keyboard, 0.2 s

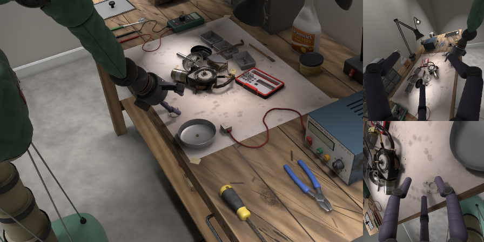R -111 830 1048, 45 80 40, 27 30 -91, 57. L -309 513 1345, 81 7 -59, -58 -7 -81, 102. Camera 870, -7 65 76, 99 11 0

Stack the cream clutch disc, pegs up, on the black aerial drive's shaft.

R> d3 f9 w2
